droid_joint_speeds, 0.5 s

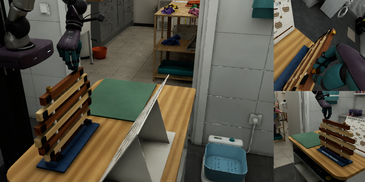R joints -6 26 -32 99 -27 44 80, 497 -253 299, 1 1 -100, 9 -100 -1, 8, tips 14 34 124, 24 58 126, 6 56 125, -10 43 56, -22 42 51. Torso joints 753. Base. Camera 1011 -1160 689, -26 86 -44, 96 28 0

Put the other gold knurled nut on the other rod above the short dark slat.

[0.13, 0.56, -0.15, -0.81, 0.61, 1.25, 1.02, 1.00, 0.002, -0.001, 0.001, 0.000, -0.002, 0.000, 0.000, 0.000, 0.000, 0.000, 0.000, 0.000, 0.000, 0.000, 0.000, 0.000, 0.000, 0.000, 0.000]
